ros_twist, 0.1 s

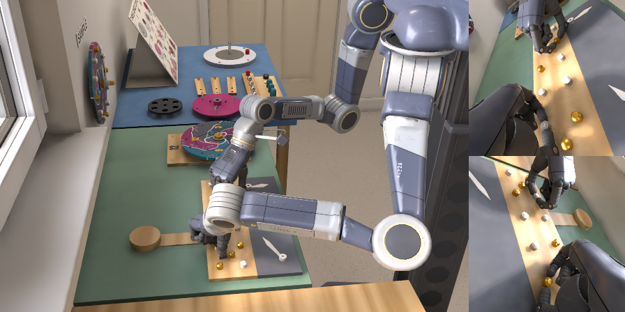R 418 46 -5, 1 0 -100, 61 79 0, 8, tips 17 30 106, 18 63 107, 7 44 74, -10 40 66, -21 39 59. L 441 234 -6, 0 0 -100, -40 92 0, 3, tips 18 -34 105, 19 -60 106, 6 -43 70, -10 -40 63, -21 -39 57. Base. Camera 358 1080 760, 4 -85 -52, -100 -5 -1

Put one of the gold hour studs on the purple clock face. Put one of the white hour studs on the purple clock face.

right_twist: {linear: {x: 0.000, y: 0.000, z: 0.000}, angular: {x: 0.00, y: 0.00, z: 0.00}}
right_gripper: {position: 0.008}
right_thumb: {thumb_x: 0.000, thumb_y: 0.019, thumb_z: -0.001}
right_index: {index_x: 0.006, index_y: -0.017, index_z: 0.004}
right_middle: {middle_x: 0.000, middle_y: 0.000, middle_z: 0.000}
right_ring: {ring_x: 0.000, ring_y: 0.000, ring_z: 0.000}
right_little: {little_x: 0.000, little_y: 0.000, little_z: 0.000}
left_twist: {linear: {x: 0.000, y: 0.000, z: 0.000}, angular: {x: 0.00, y: 0.00, z: 0.00}}
left_gripper: {position: 0.009}
left_thumb: {thumb_x: 0.000, thumb_y: 0.000, thumb_z: 0.000}
left_index: {index_x: 0.007, index_y: 0.012, index_z: 0.004}
left_middle: {middle_x: 0.000, middle_y: 0.000, middle_z: 0.000}
left_ring: {ring_x: 0.000, ring_y: 0.000, ring_z: 0.000}
left_little: {little_x: 0.000, little_y: 0.000, little_z: 0.000}
cmd_vel: {linear: {x: 0.000, y: 0.000}, angular: {z: 0.00}}
